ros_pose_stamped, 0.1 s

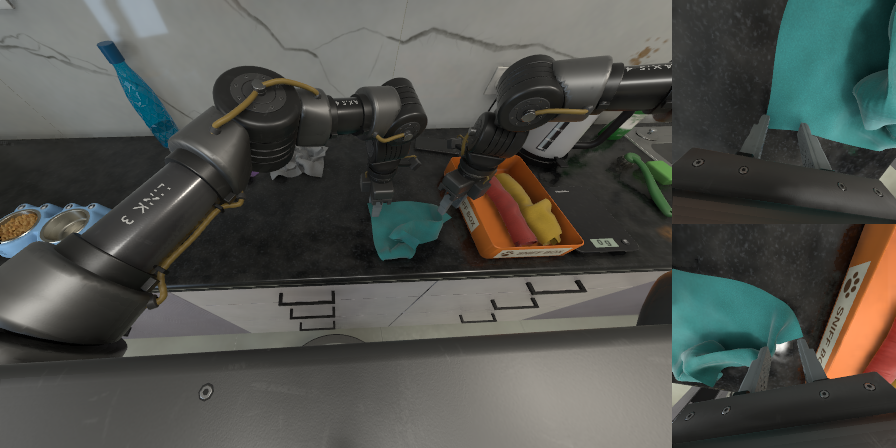R 469 -319 62, 0 -1 -100, 42 -91 1, 38. L 511 -134 23, 1 -2 -100, -100 1 -1, 40. Base. Head -3 56. Camera 121 -4 521, 56 -3 -83, -5 -100 0
right_pose: {position: {x: 0.4692, y: -0.3191, z: 0.0623}, orientation: {x: 0.976, y: 0.216, z: 0.000, w: 0.003}}
right_gripper: {position: 0.0380}
left_pose: {position: {x: 0.5108, y: -0.1336, z: 0.0233}, orientation: {x: 0.705, y: -0.709, z: 0.008, w: 0.005}}
left_gripper: {position: 0.0404}
base: {forward: 0.0000, left: 0.0000, turn_left: 0.000}
head: {pan: -0.054, tilt: 0.979}

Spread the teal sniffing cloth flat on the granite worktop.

right_pose: {position: {x: 0.4694, y: -0.3192, z: 0.0619}, orientation: {x: 0.976, y: 0.216, z: 0.000, w: 0.003}}
left_pose: {position: {x: 0.5092, y: -0.1301, z: 0.0156}, orientation: {x: 0.706, y: -0.708, z: -0.001, w: 0.002}}
